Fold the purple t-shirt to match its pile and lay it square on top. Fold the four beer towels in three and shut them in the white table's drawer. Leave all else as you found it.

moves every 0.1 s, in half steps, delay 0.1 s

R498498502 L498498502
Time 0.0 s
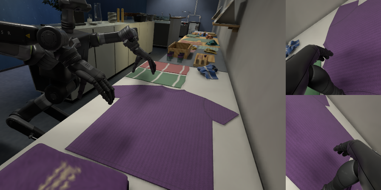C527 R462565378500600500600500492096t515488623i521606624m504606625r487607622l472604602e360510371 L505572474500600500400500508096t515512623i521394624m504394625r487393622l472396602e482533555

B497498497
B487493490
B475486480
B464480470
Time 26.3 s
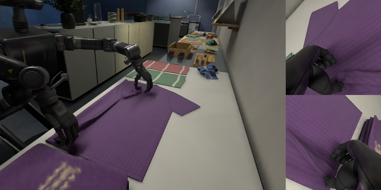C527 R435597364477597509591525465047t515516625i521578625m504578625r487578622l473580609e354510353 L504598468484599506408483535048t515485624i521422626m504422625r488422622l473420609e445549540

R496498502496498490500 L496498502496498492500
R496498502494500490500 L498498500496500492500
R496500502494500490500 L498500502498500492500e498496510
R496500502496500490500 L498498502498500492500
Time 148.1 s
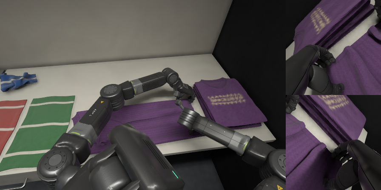C548 R566678348502600501593498536055t515512625i521582625m504582625r487582621l472585609e595615281 L559677395502600500400502495055t515489625i521418625m504418625r488417622l473416609e464630362

Rt500504500i500495500m500495500r500495500l501494500 Lt500496500i500505501m500505500r500505500l500506500
hold
R499504497i500495500m500495500r500495500l500494500 L496506498i500505500m500505500r500505500l500505500
Rt500504500i500495500m500495500r500495500l500494500 Li500505500m500505500r500505500l500505500
Rt500504500i500495500m500495500r500495500l500494500 Lt500496500i500505500m500505500r500505500l500506500
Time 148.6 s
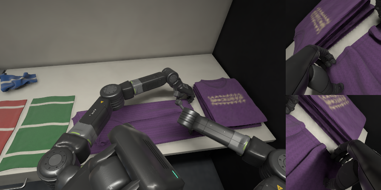C548 R566677348502600501593498536049t515513625i521577625m504577625r487577621l473577609e595615281 L559677395502600500400502495049t515487625i521423625m504423625r488423622l473422609e464630362

Rt500505500i500495500m500495500r500496500l500495500 Lt500495499i500504500m500505500r500505500l500505500
Rt501505500i500495500m500495500r500495500l500495500 Li500505500m500505500r500505500l500505500
Rt501506500i500495500m500495500r500496500l500495500 Lt500494500i500505500m500505500r500505500l500505500
Rt500506500i500495500m500496500r500496500l500495500 L498506499t500495500i500505500m500504500r500505500l500505500
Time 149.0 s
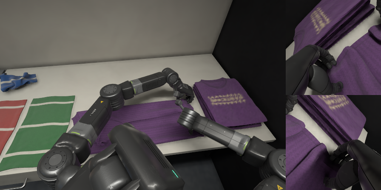C548 R566677347502600501593498536041t515515625i521572625m504571625r487571621l473570609e595615281 L559677395502600500400502495040t515484624i521428625m504429625r488429622l472429609e464630363

Rt500506499i500495500m500496500r500496500l500495500 Lt500495500i500505500m500504500r500505500l500505500
Rt500507499i500495500m500496500r500496500l500495500 L498508499t500494500i500505500m500504500r500505500l500505500
Rt500507500i500495500m500496501r500496500l500495500 Lt500494500i500505500m500504501r500505500l500505500
R499506497i500494500m500496500r500496500l500495500 Lt501494500i500505500m500504501r500505500l500505500
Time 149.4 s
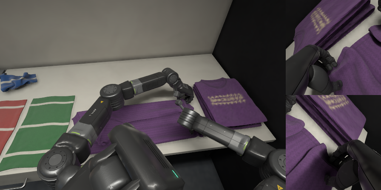C548 R566677347502600501593498536031t515520624i521566626m504565625r487566621l472564609e595615281 L559677395502600500400502495031t514480624i521433625m504435625r488436622l472436609e464630362

Rt500506500i500494500m500495500r500496500l500495500 Lt501494500i500505500m500504501r500505500l500505500
Rt500507500i500494500m500495500r500496500l500495500 Lt501493500i500506500m500505500r500505500l500505500
Rt500508499i500493499m500496500r500496500l500495500 Lt500493500i500506500m500505500r500505500l500505500
Rt500508499i500493499m500495500r500496500l500495500 Lt500493500i500506500m500505500r500505500l500505500
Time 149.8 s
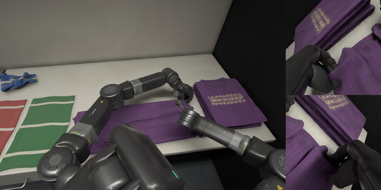C548 R566677347502600501593498536020t515525625i521560626m504560625r487561621l472558609e595615281 L559677395503600500400503495020t515475625i521439626m504440625r488442622l472442609e464630362

R500506500t500508499i500494499m500495500r500496500l500495500 Lt500492499i500506499m500505500r500505500l500505500
Ri500495500m500496500r500496500l500495500 Lt500492499i500507499m500505500r500505500l501505500
Rt500506500i500495500m500496500r500496500l500495500 Lt500492499i500506500m500505500r500506500l501505500
Rt500501500i500495500m500495500r500495500 Lt500493500i500505500m500505500r500506500
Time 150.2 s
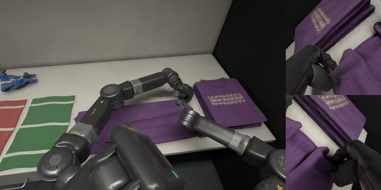C548 R567677348502600501593498536011t515529625i521555626m504555625r487556621l472552609e595615281 L559677395503600500400503495009t515470625i521445626m504446625r488448622l472448609e464630362

Ri500493499m500495500r500495500 L496508498t500498500i500506499m500505500
Ri500493498m500494499r500495500 Lt501493498i500504498m500502499
R497506496m500494499r500495500 L496508500t502478493i499512496m501506497
Rt501515497i499494498m500498499r500496500 Lt504465487i498517493m501508496
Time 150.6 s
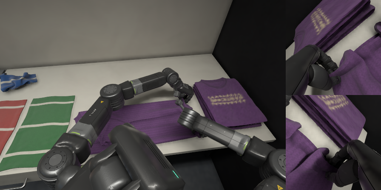C548 R567677348502600501593498536008t515527625i521550625m504550625r487551622l472549609e595615281 L559677395503600500400503495007t514470625i521448626m503448625r488453622l473451609e464630362

Rt502528491i498488495m501495497 Lt505460482i498521490m501510495
Rt504539483i497481491m501492495
Rt504539482i498479490m501490494 Lt504461481i494520490m501512494
Rt504538483m501490495 Li496522490
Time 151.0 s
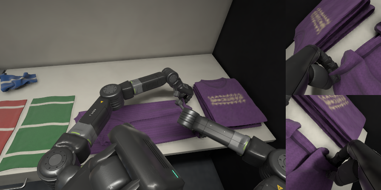C548 R566677347502600501593498536004t516531625i521550626m504550625r487548622l472549609e595615281 L559677395502600500400502495003t515467625i522448626m503448626r487452622l473451609e464630363

hold
Rm501489495
Rt504539482i498478489 Lt505461481
hold
hold
L497510501
L497508501
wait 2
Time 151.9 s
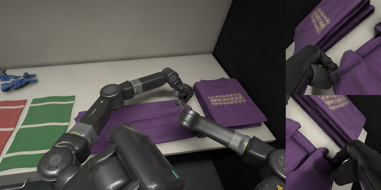C548 R566677347502600501593498536003t516532625i521550626m504550626r487548622l472549609e595615281 L559677395502600500400502495003t515467625i522449626m503448626r487452622l473451609e464630362

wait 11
R499500497 L497502501
R499494497 L496496500500498500500
R498484499499500497500 L496486500
R496474498 L494474499501500498500
R493462496 L493462496
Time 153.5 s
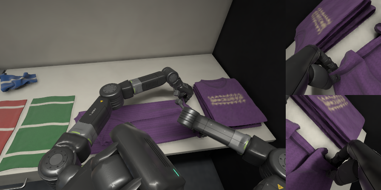C548 R566675348503600501593497536003t516532625i521550626m504550626r487549622l472549609e595614281 L559676395502600500400502494003t515467625i522449626m503448626r487452622l473451609e463630363

R491458495501500498500m501488494 L491458495501500498500
R490456497 L491458495
R490458497501500498500e495474502 L490458497499500497500
R490460497e489462503 L490458497
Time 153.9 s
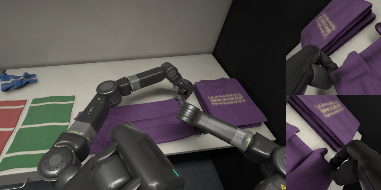C548 R565667347504600501593496536003t516532625i521550626m504550626r487549622l472549609e595610281 L557667395504600501400504494003t515467625i522449626m503448626r487452622l473451609e461627364

R489460496499500497500e487456502 L489460496
R489460496e488460500 L489458496
R487462495e487458499 L486462497499498497500
R486462497501500498500e484456500 L486462497
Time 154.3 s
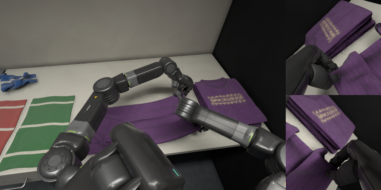C548 R563659347505600501593495536003t516532625i521550626m505550626r487549622l472549609e592602281 L555659394505600500400505494003t515467625i522449626m503448626r487452622l473451609e458623365

R484460496e485458499 L484462496
R482462495e484464500 L482462495
R482462495e480460498 L482460495501502498500
R480464496501500498500e478464502 L481462494
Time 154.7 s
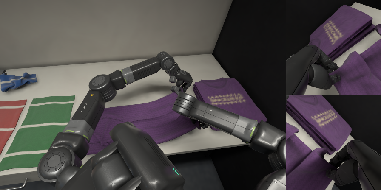C548 R559651346506600502593494536003t516532625i521550626m505550626r487549622l472549609e589593281 L552651394506600500400506494003t515467625i522449626m503448626r487452622l473451609e455620366

R478466495e482476504 L478468495
R477462496e479468500 L477462496
R474464493e473460499 L475464495
R473464492501500498500e472464501 L473464492499500497500
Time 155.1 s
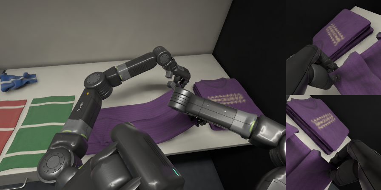C548 R555644345507600502593493536003t516532625i521550626m505550626r487549622l472549609e585586281 L547644393507600501400507494003t515467625i522449626m503448626r487452622l473451609e450617366

R472464493e478476502 L473466492
R471466495e479482505 L472466493
R472468493 L472466493
R474470493 L473468494
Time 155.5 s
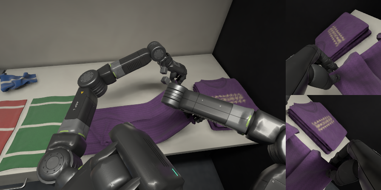C548 R549637344508600503593492536003t516532625i521550626m505550626r487549622l472549609e580579281 L541637392508600500400508494003t515467625i522449626m503448626r487452622l473451609e445614367

R479476493501500498500 L479476493
R482482495e485488503 L483482493
R489488496e485484499 L489486496500500500500
R495492497
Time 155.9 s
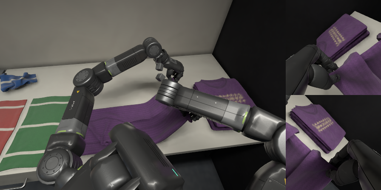C548 R544633344509600503593491536003t516532625i521550626m505550626r487549622l472549609e576576281 L537633391508600500400508494003t515467625i522449626m503448626r487452622l473451609e441612367

L499496497
hold
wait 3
R502498496 L503498495
hold
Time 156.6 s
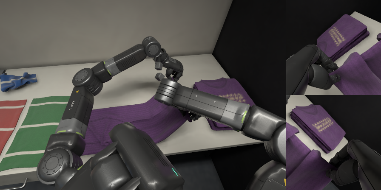C548 R544633344509600503593491536003t516532625i521550626m505550626r487549622l472549609e575575281 L537632391508600500400508494003t515467625i522449626m503448626r487452622l473451609e440612367

hold
R500498496
hold
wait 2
B497504500
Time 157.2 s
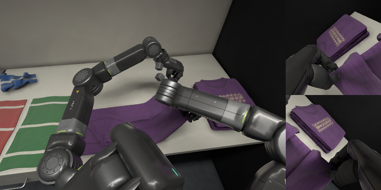C548 R544633343509600503593491536003t516532625i521550626m505550626r487549622l472549609e575575281 L537633391508600500400508494003t515467625i522449626m503448626r487452622l473451609e441612367

B491510500
L496496495501500498500 B484518500
B478526500
L490494497 B472532500
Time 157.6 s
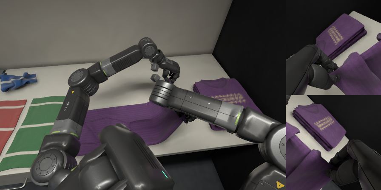C548 R538633342508600503593491536003t516532625i521550626m505550626r487549622l472549609e570575280 L531633390508600500400508494003t515467625i522449626m503448626r487452622l473451609e435612366

B467538500
B463543500
B461546499
B458549499
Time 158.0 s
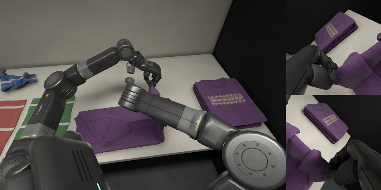C548 R514632338508600503593491536003t516532625i521550626m505550626r487549622l472549609e548575276 L507632386509600500401509494003t515467625i522449626m503448626r487452622l473451609e413612362

B457550500
B456550500
B458549500
B460546500
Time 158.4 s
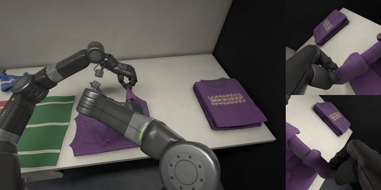C548 R485632333509600503593491536003t516532625i521550626m505550626r487549622l472549609e520575271 L478632381509600500401509495003t515467625i522449626m503448626r487452622l473451609e385612357

B463543500
B467539500
B472533500
B478525500
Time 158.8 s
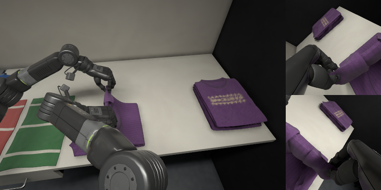C548 R461632329509600503593491536003t516532625i521550626m505550626r487549622l472549609e495575267 L454632377509600500401509495003t515467625i522449626m503448626r487452622l473451609e360612353

B484518500
B490511500
hold
hold
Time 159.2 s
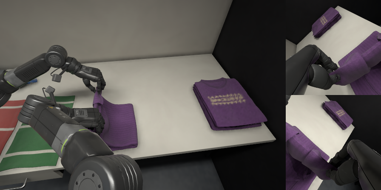C548 R452633327509600503593491536003t516532625i521550626m505550626r487549622l472549609e484575265 L445632375509600500401509494003t515467625i522449626m503448626r487452622l473451609e349612351

B500500500
hold
R491498495501500498500 L490498497
R489504496 L489504496501500498500
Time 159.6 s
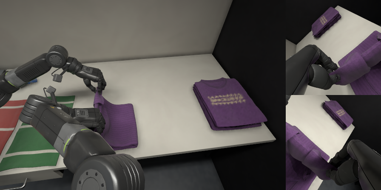C548 R452633327509600503593491536003t516532625i521550626m505550626r487549622l472549609e483575265 L445633375509600500401509495003t515467625i522449626m503448626r487452622l473451609e349612351

R486512497502500496500 L487512495500500496500
R482518495503500495500 L484516496501500494500
R476522494503500495500 L477520496499500493500
R472526493503500495500 L472526493499500493500
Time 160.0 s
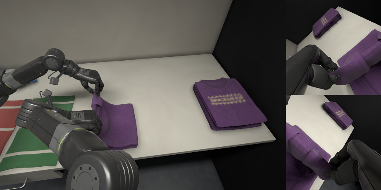C548 R449636327512599504593488536003t516532625i521550626m504550626r487549622l472549609e481575267 L442636375512599501401512495003t515467625i522449626m503448626r487452622l473451609e344615351

R471528495502500492500 L471528495500500491500
R472530493502500492500e463498521 L472530496500500491500
R473532494504500493500e462498520 L473532494500500491500
R473530494504500493500 L476530494501500494500
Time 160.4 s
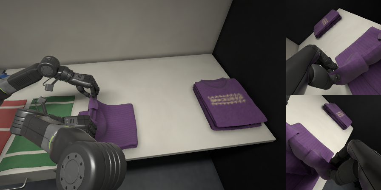C548 R443642326517598506592482535003t516532625i521551626m504550626r487549622l472549609e475576271 L436642374518598501402518494003t515467625i522449626m503448626r487452622l473451609e335621351

R476532494504500493500e476520528 L475530495501500494500
R476532494504500493500e483538534 L477532496500500491500
R478532495502500492500e490548535 L478534495500500491500
R478534495501500494500e490554535 L478534495499500493500
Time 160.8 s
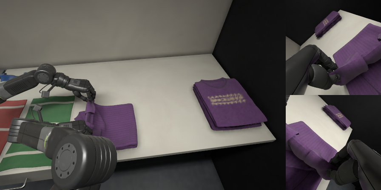C548 R438649326522597509591476535003t516532625i521551626m504550627r487549622l472549609e469580277 L431649374524597501403524495003t515466625i522449626m503448626r487452622l473451609e327626349

R480534496504500493500e486554533 L478532495499500493500
R481534494504500493500e487556532 L480534496499500493500
R479534493504500493500e483550527 L481536494501500494500e483516493
R481534494504500493500 L482534495502500492500e471516486
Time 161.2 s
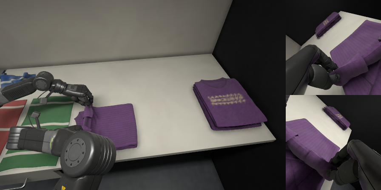C548 R434657325527596510589471534003t516533625i521551626m504550627r487549622l472549609e467591284 L427657373529596501404529494003t515466625i522449626m503448626r487452622l473451609e320631347

R484532496503500495500 L484530496502500492500
R487528495502500496500 L487528495499500493500
R491520495500500496500 L490520497
R495514497 L495514497
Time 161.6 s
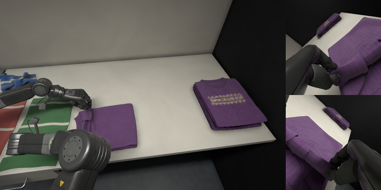C548 R430663324531594512588467534003t516533625i521551626m504550627r487549622l472549609e463597287 L424664373533594502406533495003t515466625i522448626m503448626r487452622l473451609e314634345

R496508498501500498500 L497506496501500498500
R499502497 L499500497
hold
hold
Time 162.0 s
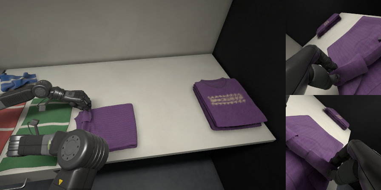C548 R430665324532594512588466534003t516533625i521551626m504550627r487549622l472549609e461598288 L423665373534594502406534495003t515466625i522448626m503448626r487452622l473451609e313635344

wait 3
R501500498 L502500496
R501506498499500502500 L504506497499500502500
R504512497 L504512497501500503500
R504514497501500503500 L505514498501500503500
R504514497500500504500e510522503 L506514497501500503500
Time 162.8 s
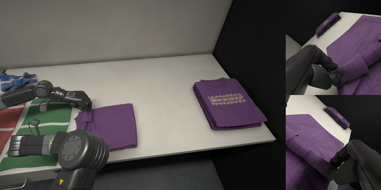C548 R430667325531594512588467534003t516533625i521551626m504550627r487549622l472549609e461599288 L424667373533594502406533495003t515466625i522448626m503448626r487452622l473451609e314636344

R504514497e510522503 L506514497500500504500
R504512497e505518503 L506512497
R501508498499500502500 L504508497
R501504498
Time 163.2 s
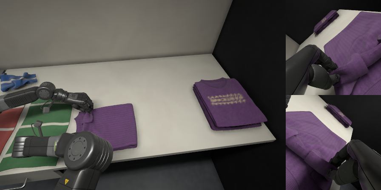C548 R431670325529595511589469534003t516533625i521551626m504550627r487549622l472549609e463603289 L425670373531595502405531495003t515466625i522448626m503448626r487452623l473451609e315637345

hold
L501498498
hold
hold
R499498497501500503500t503536485i498478490m500489494r500499500l500501500 L499496497501500503500t505463483i497521490m502511494r500500499l499499500
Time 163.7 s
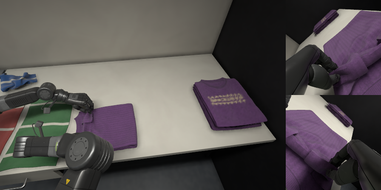C548 R431671325529595511589469534003t516533625i521551626m504550627r487549622l472549609e463604289 L425671373531595502405531495003t515466625i522448626m503448626r487452623l473451609e315637344

R497498496500500504500t501520492i500493496m500501497r499509501l499509502e512512500 L499496497499500506500t503479492i499507497m501500498r499492500l497490502
R497496496498500508500t500494499i500515500m500522501r499521501l498523502e514514499 L499496497500500509500t501505499i500485501m501486500r499476501l497477502
R497498496497500510500t500481500i500528500m500527500r499526500l499527501e520516497 L499496497500500512500t500521500i499476500m501475499r499470500l500471500
R497496496495500513500t499477500i499528498m501522499r501519499l502524498 L497496496499500513500t500525500i498476499m501477499r500477499
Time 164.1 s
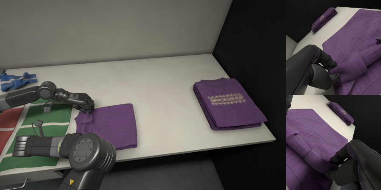C548 R430671325525596510590473535013t515532624i521557627m503563627r486563623l470564611e465605289 L424671373526596501404526495011t515466624i522441627m503439626r486437623l469435611e316636345

R496496495494498515500m501513498r502508498 L496496495500500516500i499482498r501489498l502489498
R496496495493498517500t500494500i500506499m501505499r502507499 L495496497499500518500t500506500i500493499r501496499l502495499
R496496495495500518500 L495494497499500518500
R494496494495500518500t500502500l500501500 L495496497499500518500
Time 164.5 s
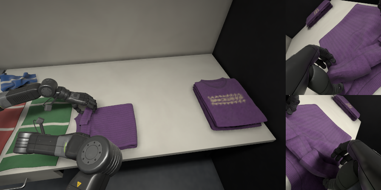C548 R429670324514599506592485536054t515512624i521581625m504580625r488578622l472582609e469607288 L423671373515599501401515495053t515488624i521419625m504420625r487420621l472418609e319634346

R496496495494500515500 L495496497499500518500
R496496495494500515500t500501500 L495496497499500518500
R496498495496500516500 L495494497499500518500
R496498495494500515500 L497494496500500516500
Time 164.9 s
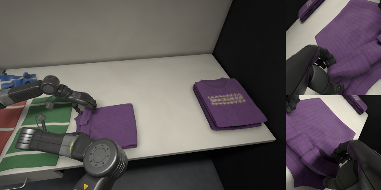C548 R427670323503600501593497536052t515513624i521581625m504580625r488581622l472583609e474608286 L421670372502600500400502495052t515487625i521420626m504420625r487419621l473418609e323631348

R497498496495500513500e513498493 L496496498499500513500
R497498496497500510500 L497498496501500510500
R497496496499500506500e502486496 L497496496501500507500
Re499486497
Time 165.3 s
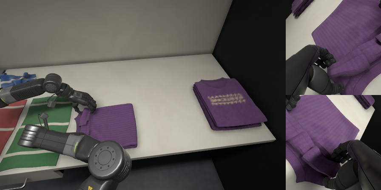C548 R426670323494600498593506537052t515513624i521581625m504580625r488581622l472583609e476608285 L420670372494600500400494494052t515487625i521420626m504420625r487419621l473418609e326629349

hold
hold
hold
hold
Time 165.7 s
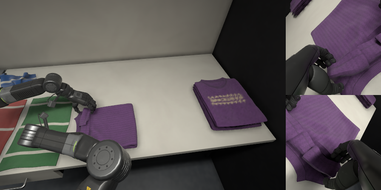C548 R426670323493600498593507536052t515513624i521581625m504580625r488581622l472583609e476606284 L420670372493600499400493494052t515487625i521420626m504420625r487419621l473418609e326628349

R501498498499500502500e498492499
R501498498e498490499 L501498498501500503500
R503498499498502504500e499486497 L502498496500498504500
R501498498497502505500e502488496 L502498496499498506500
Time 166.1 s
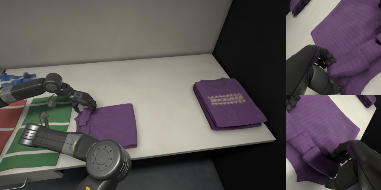C548 R426670323493600497593508536052t515513624i521581625m504580625r488581622l472583609e476605284 L420670372491600499401491494052t515487625i521420626m504420625r487419621l473418609e327628349

R502498501498502508500e505492496 L502496496501500507500
R500500500497502510500 L500498496500500509500
R500498500498504508500 L500498496500498509500e512486502
R498498499496502507500 L499498497501498507500
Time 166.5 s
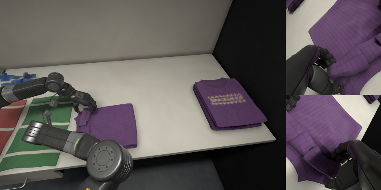C548 R426670323487599495593514534052t515513624i521581625m504580625r488581622l472583609e478604283 L420670372486599499401486494052t515487625i521420626m504420625r487419621l473418609e329627350

R498498499496502507500 L499496497501500507500
R498500499499502506500 L497498496501500507500
R498498499500502504500
R498498499498500504500 L497498496500500504500
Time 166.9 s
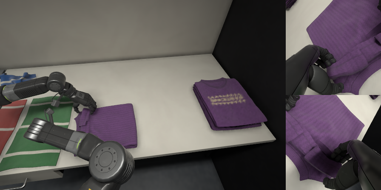C548 R425670324482598494593519532052t515513624i521581625m504580625r488581622l472583609e479605283 L419670372481598499402481493052t515487625i521420626m504420625r487419621l473418609e331625350

R496498498498500504500 L496498495
R495498497 L493496496501500503500
R493498496501500503500 L490496497
R489498496 L489498496
